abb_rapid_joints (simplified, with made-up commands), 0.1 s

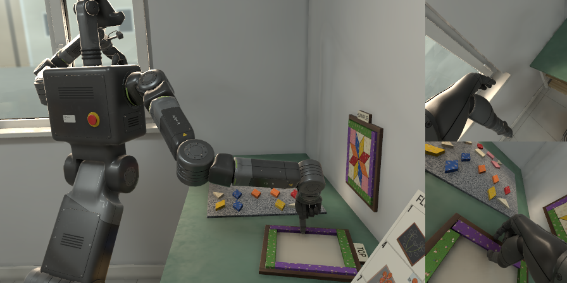R joints -47 37 65 69 95 -74 -82, 49 -683 25, 1 -1 -100, 99 17 1, 16, tips 15 24 125, 15 67 125, 6 44 72, -10 40 63, -22 39 58. L joints 103 50 -57 119 83 -109 64, 386 199 479, 0 0 -100, -100 0 0, 96, tips 15 12 123, 21 -106 124, 4 -106 125, -13 -107 122, -28 -104 102. Torso joints 366. Base. Camera -929 -822 527, 89 39 -23, 39 -92 -4
T_ROB_R: MoveAbsJ [-46.9,37.5,65.2,68.6,94.9,-73.8,-82.1], v10, fine, tool0;
T_ROB_R: g_MoveTo 15.9;
T_ROB_R: Set_thumb [14.9,24.3,124.5];
T_ROB_R: Set_index [15.3,66.7,125.4];
T_ROB_R: Set_middle [6.5,43.8,71.7];
T_ROB_R: Set_ring [-10.2,40.2,63.1];
T_ROB_R: Set_little [-22.1,39.1,57.5];
T_ROB_L: MoveAbsJ [103.3,50.1,-57.3,119.3,83.0,-109.1,63.8], v10, fine, tool0;
T_ROB_L: g_MoveTo 96.0;
T_ROB_L: Set_thumb [15.0,12.0,123.1];
T_ROB_L: Set_index [21.1,-105.7,124.2];
T_ROB_L: Set_middle [4.0,-106.2,125.3];
T_ROB_L: Set_ring [-12.5,-106.9,121.5];
T_ROB_L: Set_little [-28.1,-104.4,102.2];
Set_torso [365.7];
Set_base [0.0,0.0,0.0];

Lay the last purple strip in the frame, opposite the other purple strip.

T_ROB_R: MoveAbsJ [-46.5,37.6,64.7,69.5,94.5,-73.3,-81.1], v50, fine, tool0;
T_ROB_R: g_MoveTo 25.8;
T_ROB_R: Set_thumb [14.9,17.6,124.5];
T_ROB_R: Set_index [15.3,74.9,125.4];
T_ROB_R: Set_middle [6.5,43.8,73.2];
T_ROB_R: Set_ring [-10.2,40.2,64.6];
T_ROB_R: Set_little [-21.5,39.1,58.1];
